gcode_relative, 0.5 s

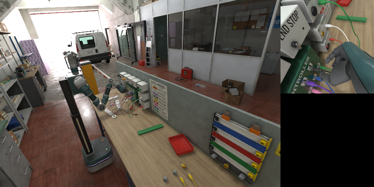R 533 -255 1097, 71 15 -69, 1 -98 -21, 14, tips 15 26 125, 15 68 125, 7 44 74, -10 40 66, -22 39 59. Base. Camera -6 -1667 1763, 40 81 -44, 86 -49 -11

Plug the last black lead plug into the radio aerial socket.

G91 G1 X0.0 Y0.1 Z0.0 A0.0 B0.0 C0.0 S14.0
M100 (base) -1.2 54.4 0.3
